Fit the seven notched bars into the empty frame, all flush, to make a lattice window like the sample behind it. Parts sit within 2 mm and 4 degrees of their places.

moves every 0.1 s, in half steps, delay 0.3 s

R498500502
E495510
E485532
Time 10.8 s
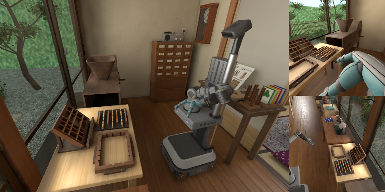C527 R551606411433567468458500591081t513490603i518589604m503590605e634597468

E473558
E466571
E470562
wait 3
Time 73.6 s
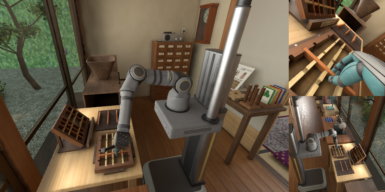C527 R462657384490599496477502597006t513528605i517547606m504547605e488558418

Rt500501500i500499500
Rt500499500i500501500m500501500
Rt500498500i500502500m500502500
Rt500497500i500503500m500503500
Rt500497500i500503500m500503500
Rt500499500i500504500m500504500
hold
R500498502
R500488502
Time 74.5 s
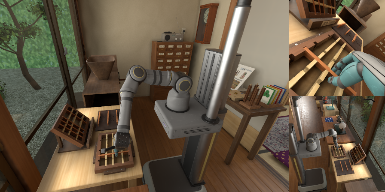C527 R462658384490599496477502597013t513525605i517551606m504551605e487558417

R499474504
R497458513
R494450530500496500500
R488454562502482500500
R484466591504464499500
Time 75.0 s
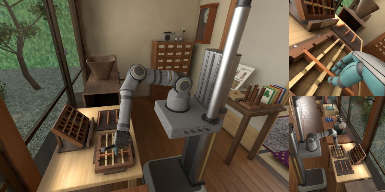C527 R462654385490599496477502597014t513526605i517553606m504553605e488555419

R479480615506448499500
R478490623508438498500e523440583
R479498627510432500500
R479500627510430500500
R479500627509430502500
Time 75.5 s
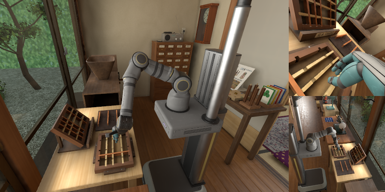C527 R458647404492600496451499587014t513526605i517553606m504553605e491541433

R479498625509430502500e544462577
R479498625509430504500e546472582
R479500625507430505500e548484592
R479500625507430505500e554496601
R481500624506430507500
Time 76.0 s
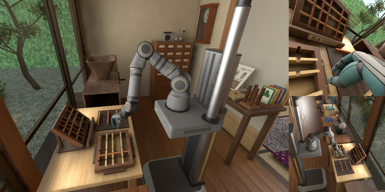C527 R454647430492600499416494553014t513526605i517553606m504553605e498533447

R481502624506430507500
R480504623504434507500
R482510612503448505500
R483516597503466505500
R489522564503482504500
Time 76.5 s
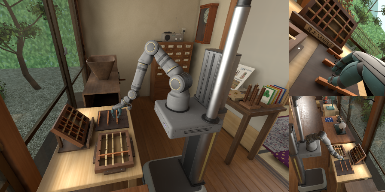C527 R449648460489599498401489497014t513526605i517553606m504553605e515535476

R493524534
R496516509
hold
hold
hold
